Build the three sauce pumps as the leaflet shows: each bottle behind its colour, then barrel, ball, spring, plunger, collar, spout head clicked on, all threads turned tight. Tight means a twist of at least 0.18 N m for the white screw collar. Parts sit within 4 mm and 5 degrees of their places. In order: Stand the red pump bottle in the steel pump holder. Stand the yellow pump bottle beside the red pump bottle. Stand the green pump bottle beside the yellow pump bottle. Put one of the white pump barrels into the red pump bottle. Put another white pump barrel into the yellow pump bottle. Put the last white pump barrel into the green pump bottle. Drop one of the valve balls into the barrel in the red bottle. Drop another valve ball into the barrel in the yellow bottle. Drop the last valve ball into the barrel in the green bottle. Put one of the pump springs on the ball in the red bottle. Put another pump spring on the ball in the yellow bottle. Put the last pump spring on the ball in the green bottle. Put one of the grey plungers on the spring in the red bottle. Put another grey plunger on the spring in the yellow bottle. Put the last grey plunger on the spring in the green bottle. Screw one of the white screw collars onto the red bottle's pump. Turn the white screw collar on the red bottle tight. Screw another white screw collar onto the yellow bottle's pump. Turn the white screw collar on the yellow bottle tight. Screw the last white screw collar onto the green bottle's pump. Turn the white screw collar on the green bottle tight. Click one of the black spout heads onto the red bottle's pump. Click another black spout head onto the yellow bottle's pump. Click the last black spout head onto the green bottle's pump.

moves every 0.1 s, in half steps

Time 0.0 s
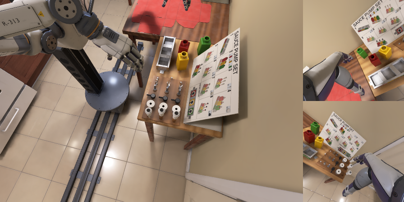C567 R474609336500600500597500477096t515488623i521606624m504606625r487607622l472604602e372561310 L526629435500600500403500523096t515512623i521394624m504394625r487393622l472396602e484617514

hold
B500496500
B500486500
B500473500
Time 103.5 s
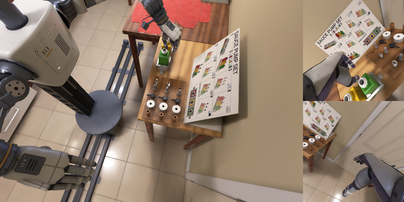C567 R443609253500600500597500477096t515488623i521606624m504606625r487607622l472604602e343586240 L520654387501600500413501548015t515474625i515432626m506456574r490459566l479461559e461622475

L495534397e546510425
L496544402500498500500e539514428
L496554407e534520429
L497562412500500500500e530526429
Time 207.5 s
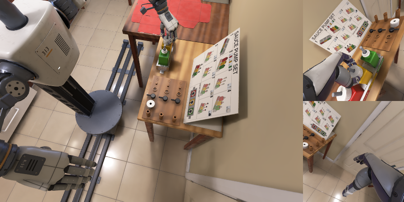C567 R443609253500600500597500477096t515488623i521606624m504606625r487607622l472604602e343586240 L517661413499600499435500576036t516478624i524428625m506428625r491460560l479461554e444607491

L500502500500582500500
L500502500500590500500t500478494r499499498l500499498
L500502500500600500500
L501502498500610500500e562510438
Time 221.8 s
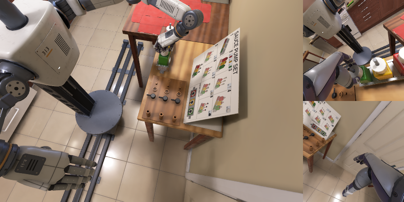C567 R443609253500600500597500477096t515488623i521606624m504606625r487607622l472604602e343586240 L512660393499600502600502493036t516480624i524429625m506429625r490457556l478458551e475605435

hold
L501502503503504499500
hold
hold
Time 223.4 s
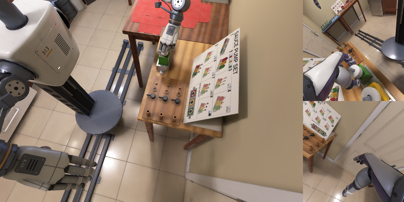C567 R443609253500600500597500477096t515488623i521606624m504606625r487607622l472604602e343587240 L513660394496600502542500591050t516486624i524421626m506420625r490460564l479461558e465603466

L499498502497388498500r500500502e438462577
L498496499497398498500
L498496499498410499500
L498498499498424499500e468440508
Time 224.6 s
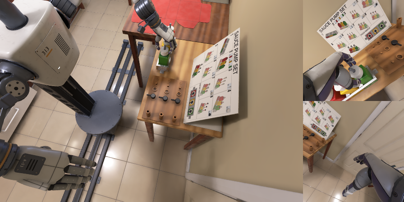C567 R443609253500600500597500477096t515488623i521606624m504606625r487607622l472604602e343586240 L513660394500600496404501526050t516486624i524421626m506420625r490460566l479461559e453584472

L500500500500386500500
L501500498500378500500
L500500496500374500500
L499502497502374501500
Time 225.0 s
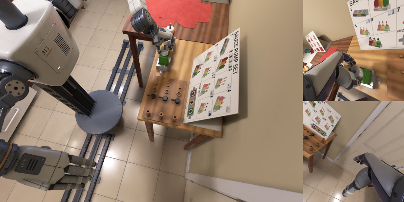C567 R443609253500600500597500477096t515488623i521606624m504606625r487607622l472604602e343586240 L513660394503600496415501447050t516486624i524421626m506420625r490460566l479461559e464586457

L498502499502376501500e537500391
L498500499501376503500e527498396
L498500499501374503500
L497500498501374503500e521522420
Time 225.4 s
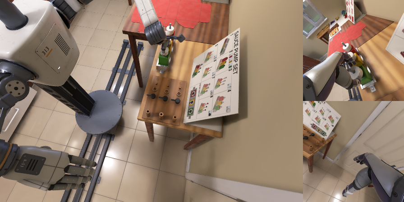C567 R443609253500600500597500477096t515488623i521606624m504606625r487607622l472604602e343586240 L513660394505600500486501401050t516486624i524421626m506420625r490460566l479461559e470587437

L497502498501390503500e514516435
L501500498502432501500
hold
hold
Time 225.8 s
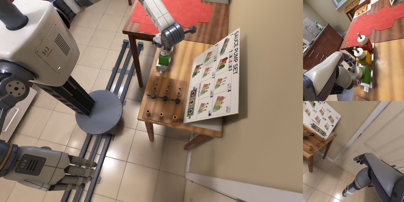C567 R443609253500600500597500477096t515488623i521606624m504606625r487607622l472604602e343586240 L513660394503600503537502407050t516486624i524421626m506420625r490460566l479461559e472590429

L497500501
hold
Lt499497500i500503500m500502500
Lt499495500i500505500m500504500
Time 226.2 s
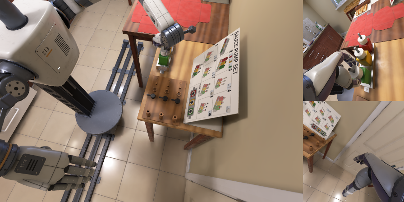C567 R443609253500600500597500477096t515488623i521606624m504606625r487607622l472604602e343586240 L513660394503600503537502407049t515485625i524421626m506421625r490460566l479461559e472590429

Li500506500m500504500
L500502500t500495500i500506500m500504501
Lt500496500i500506500m500504501
Lt500501500i500506500m500505500
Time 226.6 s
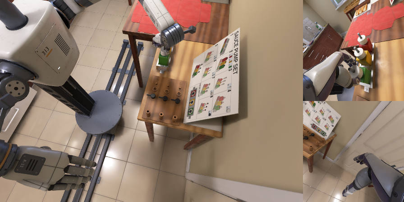C567 R443609253500600500597500477096t515488623i521606624m504606625r487607622l472604602e343586240 L513660394503600503537502407040t515481625i524428626m506426626r490460566l479461559e472590429

Lt500501500i500501500m500506500
Lm500506500
Lt501498499i499503499m500501499
L500500500500534500500t501490499i499507499m500503499r500500499
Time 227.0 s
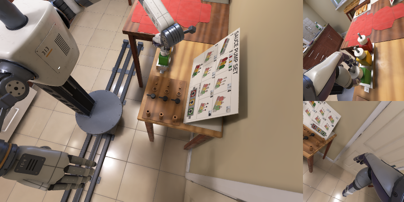C567 R443609253500600500597500477096t515488623i521606624m504606625r487607622l472604602e343586240 L512660394503600503537502407039t515483625i524429626m506430626r490460566l479461559e472590429

L502500501498582499500t501486498i499508499m500504498r500500497l500500497e487468532
L502500501498614499500l501500497
L499500502500624500500t500487498i499508498m500506498r500500497
L500500500500624500500t500485497i499509498r500500497l501499498e471474581
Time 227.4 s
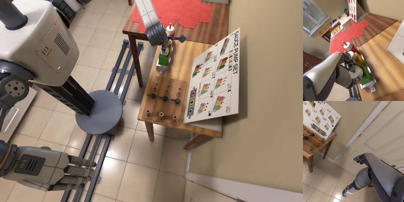C567 R443609253500600500597500477096t515488623i521606624m504606625r487607622l472604602e343586240 L513660394504600500469501405036t515481624i524430626m506430625r490460563l479460556e468584439

L501502498500624500500t500483497i499510498m500507498l500500498e471500603
L500500500500624500500t500482496i499510497r500500497l500500498
L499500502500624500500m500508497r500500497l500500498
L501500503500620500500l500499498
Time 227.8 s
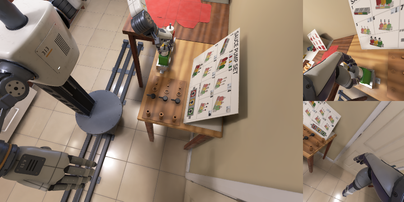C567 R443609253500600500597500477096t515488623i521606624m504606625r487607622l472604602e343587240 L513660394502600497407501462036t515481624i524430625m506430625r490460560l479460554e462586460

L502502501498618499500r500499497l500499498e451532602
L502500501498608499500
L500500500498592499500
L502500501497580501500m500507498r500499499l500499499
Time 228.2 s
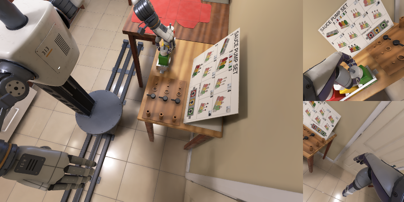C567 R443609253500600500597500477096t515488623i521606624m504606625r487607622l472604602e343587240 L512660393500600497407501537035t515481624i524431625m506430625r490459557l478459552e454592477

L503500502499576502500
L503500502499574502500e500546519
L503500499499574502500r500499499e506562516
L502502501499574502500t500485497i498509498m500506498e515576507
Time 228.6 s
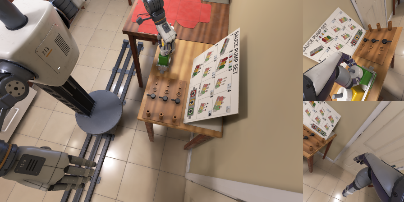C567 R443609253500600500597500477096t515488623i521606624m504606625r487607622l472604602e343586240 L513660393497600497438501578036t515481624i524431625m506430625r490458557l478458551e453601481

L502502501500582500500t500488498i499507499m500505499r500499499e525582490
L501502503500592500500
L500502500500604500500t500486497i499509498
L500502500500616500500t500484497m500507498
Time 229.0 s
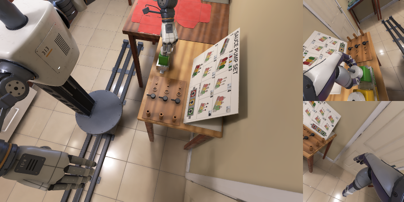C567 R443609253500600500597500477096t515488623i521606624m504606625r487607622l472604602e343586240 L513660394496600499496501600036t515481624i524430626m506430625r490457556l478458551e460613476

L501502498500622500500t500482496i498511497m500508497
L500502500500624500500e559504390
L500504500500626500500
L500502500503626499500i499510498m500507498
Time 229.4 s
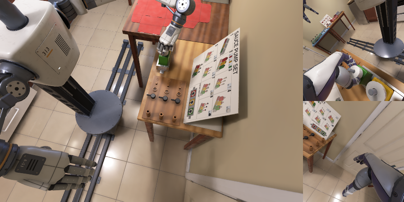C567 R443609253500600500597500477096t515488623i521606624m504606625r487607622l472604602e343587240 L513661394497600501573502568035t515481624i524431625m506430625r490457556l478458551e471616456

L499502497503620499500e533482386
L501502498504606498500e518448407
L502502501504596498500e507424419
L501500503504570498500e501438443
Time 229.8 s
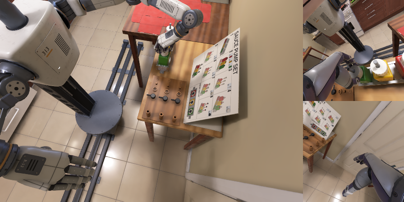C567 R443609253500600500597500477096t515488623i521606624m504606625r487607622l472604602e343586240 L512661393499600503600501499035t514480624i525430626m506430625r490457556l478458551e475608436

hold
L503502502503508499500t501486497i498509498m500506498
Lt500488498i498508498m500505498
hold
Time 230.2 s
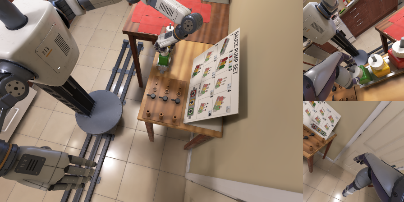C567 R443609253500600500597500477096t515488623i521606624m504606625r487607622l472604602e343586240 L512661394499600504599502484036t514481624i524430626m506430625r490457556l478458551e475604433

hold
L502500501t500494499i500504499m500503499
Lt501500500i501500500m500500501
L500498500t500502500i500498500m500498500
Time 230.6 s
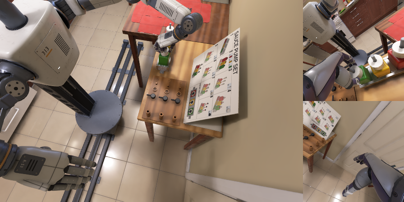C567 R443609253500600500597500477096t515488623i521606624m504606625r487607622l472604602e343586240 L513661394499600504599501484037t514482624i525430626m506429625r490457556l478458551e475604433

Lt500504500i500496500m500496500
L500500500500472500500t500506500i499490500m500491500r500501502l500501502
L502500501500426500500r500501504l501502503e493500543
L502500501498392499500t501501500i499495500m500495500r500503505l501502506
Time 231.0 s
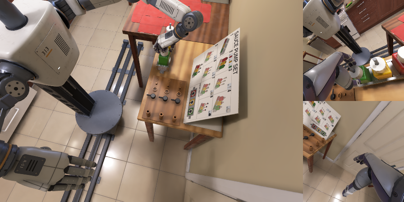C567 R443609253500600500597500477096t515488623i521606624m504606625r487607622l472604602e343586240 L513661393499600504600501507051t514487624i524421626m506421625r490458558l478459553e475604436

L501500503498382499500m500499500r500501506l500500504e480494597
L501500503498378499500l500500503
L501498503499380502500t500499500r500499503l500500502
L500496500497380501500r500500502
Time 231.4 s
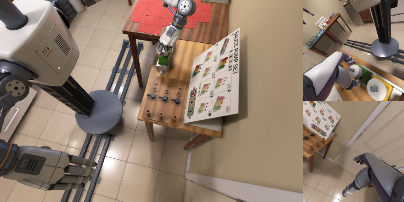C567 R443609253500600500597500477096t515488623i521606624m504606625r487607622l472604602e343587240 L513661394496600503562500578051t515486624i523420626m506420625r490459564l478460557e469604457

L500496500498380499500r500500502
L500498500498384499500l500500501
L500498500497392498500e444466568
L498498499497400498500
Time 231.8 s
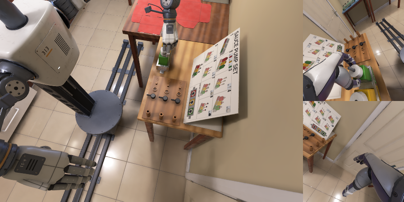C567 R443609253500600500597500477096t515488623i521606624m504606625r487607622l472604602e343587240 L513661394496600499487500599051t515486624i523420626m506420625r490460565l478460559e458600475

L498498499498416499500l501501501
L498498499498428499500e473436501
L500498500498432499500
L500498500500434500500e484428473
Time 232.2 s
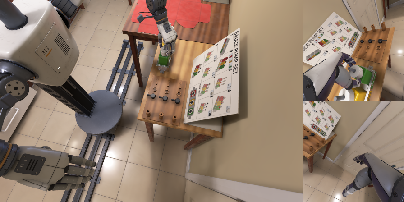C567 R443609253500600500597500477096t515488623i521606624m504606625r487607622l472604602e343586240 L513661394498600496437501578051t515486624i523420626m506420625r490460566l479461560e452587476

L498500499500438500500e492456478
L498500499500440500500e502490489
L500500500500438500500e511514498
L502502501500424500500e525536495
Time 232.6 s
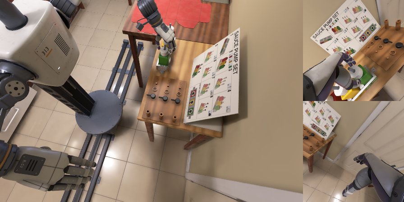C567 R443609253500600500597500477096t515488623i521606624m504606625r487607622l472604602e343586240 L512661394499600496410501544051t515486624i523420626m506420625r490460566l479461560e452583474

L502500501500406500500e539546480
L501498498501414498500
L501498498501452498500
hold
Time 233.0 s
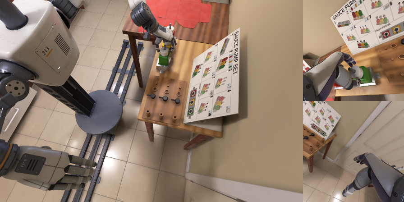C567 R443609253500600500597500477096t515488623i521606624m504606625r487607622l472604602e343586240 L513660394502600496400502496051t515486624i523420626m506420625r490460566l479461560e458588469

hold
hold
L500502500t500495500i500505500m500505500
hold
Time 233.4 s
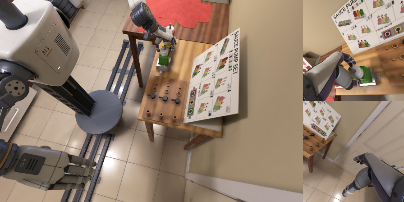C567 R443609253500600500597500477096t515488623i521606624m504606625r487607622l472604602e343586240 L513660394502600496400502494049t515485624i523421626m506421625r490460566l479461560e458588469

L499502497t500495500i500505500m500505500
Lt500496500i500506500m500505500
Lt500496500i500506500m500505500
Lt500501500i500506500m500505500
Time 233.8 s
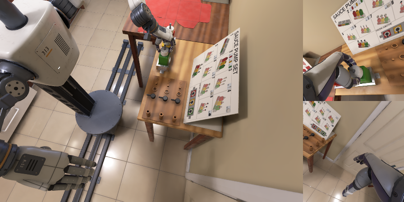C567 R443609253500600500597500477096t515488623i521606624m504606625r487607622l472604602e343586240 L513661394502600496400502494039t515481624i524428626m506427626r490460566l479461560e458588469

Lt500496499i500502499m500502499
L500500500500506500500t501487498i499506498m500505498r500500498l500499498
L500502500499538502500t502477495i499509498m500508497r500500497l500500497
L499500502499576502500t502476495i499511498m500509497
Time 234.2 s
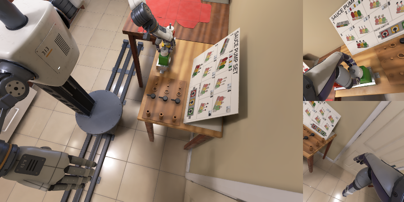C567 R443609253500600500597500477096t515488623i521606624m504606625r487607622l472604602e343586240 L513661393501600496400501503036t515480624i523429625m506429625r490460564l479461558e457589471

L501500503500592500500t502476494i499512497m500510497r500500497l501500497
L502500501498586499500t501477494i499513497m500511497r500500497
L501500498498578499500l501499498
L501500498498574499500r500500497l500500498e497540519
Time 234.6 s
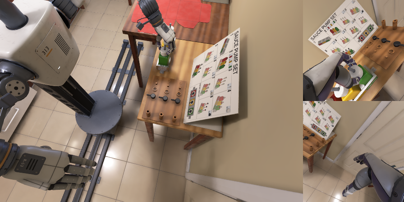C567 R443609253500600500597500477096t515488623i521606624m504606625r487607622l472604602e343586240 L513661394498600496419501559035t515479624i524429625m506429625r491460561l479460555e453595480

L500500500500574500500e507554512
L501500503500576500500r500500497l500500498
L501502503500580500500
L500502500500588500500
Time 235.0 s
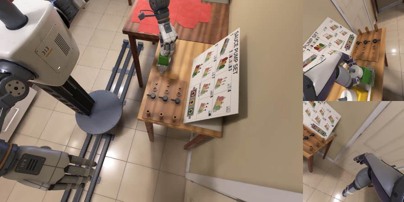C567 R443609253500600500597500477096t515488623i521606624m504606625r487607622l472604602e343586240 L513661394497600498460501592035t515479624i524429625m507429625r491460558l479460553e455605480

L499502497500596500500r499499499l500499499e541530455
L501502498500604500500
L500502500500614500500e556518417
L500502500500620500500r500499499l500499499
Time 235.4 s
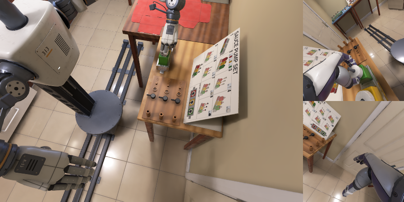C567 R443609253500600500597500477096t515488623i521606624m504606625r487607622l472604602e343586240 L513661394496600500530501595035t515479624i524429625m506429625r490459557l479459552e464610468

L498502499500624500500e555504386
L498502499502608501500
L500500500503584499500t502477494r500498499
L500502500503562499500
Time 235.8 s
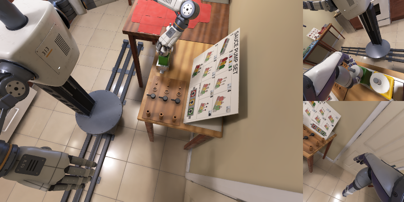C567 R443609253500600500597500477096t515488623i521606624m504606625r487607622l472604602e343586240 L513661393497600502587502550035t519479624i524429626m506430625r490458556l478459551e473612449

L499502502503548499500t497477494i498513497
L500502504503534499500
Lt492477494m500508497
hold
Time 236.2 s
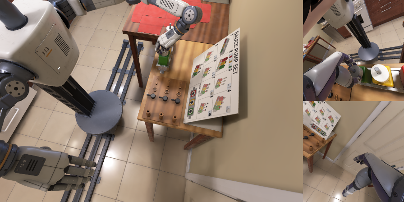C567 R443609253500600500597500477096t515488623i521606624m504606625r487607622l472604602e343586240 L513661393498600503596501528035t522479624i523429626m505430625r490457556l478458551e475612442

L501500503500502500500t491477494
hold
Lt490477494m501509497
L500500500t494484496i500509498m501507498
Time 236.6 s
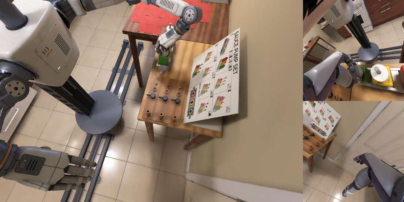C567 R443609253500600500597500477096t515488623i521606624m504606625r487607622l472604602e343586240 L513661394498600503596501528035t520479624i523429626m505430625r490457556l478458551e475612442

Lt498495499i500503499m500502499
Lt502501500i500499500m500499500
Lt501503500i499497500m500497500
L500496500t500505500i499494500m500494500
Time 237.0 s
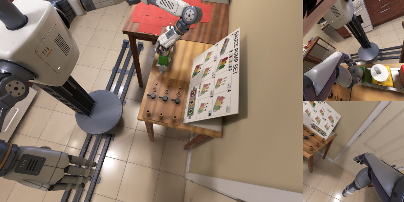C567 R443609253500600500597500477096t515488623i521606624m504606625r487607622l472604602e343586240 L513661394498600503596501528039t521481624i523427626m505428625r490457556l478458551e475612442

L500482500t497507500i500492500m501491500r500501502l501502503
L501466498500498500500t496504500i501495500m501493500r500502506l500502505e496478500
L502452494500484500500t496501500m501497500r500502504l500501504e494472506
L504452483501466498500t497499500r500502506l500501502e496478509
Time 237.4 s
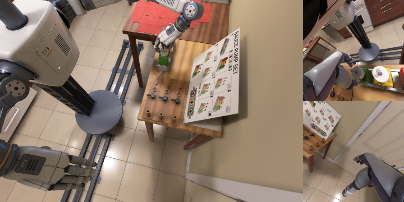C567 R443609253500600500597500477096t515488623i521606624m504606625r487607622l472604602e343586240 L513656393498600503596501529051t518487624i523420626m506420625r490458559l478460554e474608442

L511484457501452498500r500501505l500500502e500496500
L520518429499442497500e502506489
L526542408499436497500
L528548401499432497500r500500501l501500502
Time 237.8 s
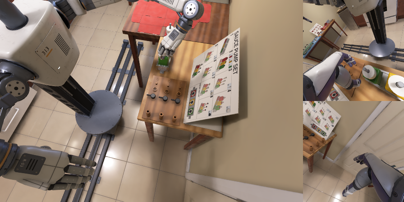C567 R443609253500600500597500477096t515488623i521606624m504606625r487607622l472604602e343587240 L515655383498600503580500560050t516486624i524420626m506420625r490460565l478461557e475609440

L527548399499430497500r500500501
L527550399498430496500e504512479
L527548399498430496500l500500501e502508478
L527550399498430496500l500500501
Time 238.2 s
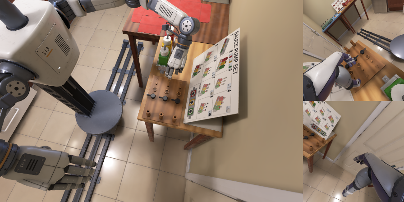C567 R443609253500600500597500477096t515488623i521606624m504606625r487607622l472604602e343586240 L522666360498600502537499593050t516486624i524420626m506420625r490460566l479461559e476612435

L527550399498430496500
L529552400498430496500
L528548401498430496500e503496440
L525546409498436496500e499486432
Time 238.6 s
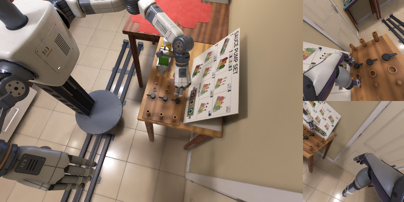C567 R443609253500600500597500477096t515488623i521606624m504606625r487607622l472604602e343586240 L527676340498600501488499599050t516486624i524420626m506420625r490460566l479461559e477614425

L516538434498450496500e497484446
L509532463499466497500e497496467
L504518486499484497500e498498489
hold
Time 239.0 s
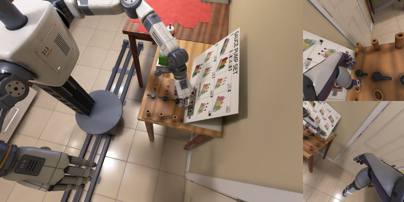C567 R443609253500600500597500477096t515488623i521606624m504606625r487607622l472604602e343586240 L530682330499600500463500593050t516486624i524420626m506420625r490460566l479461559e476612417

hold
hold
hold
hold
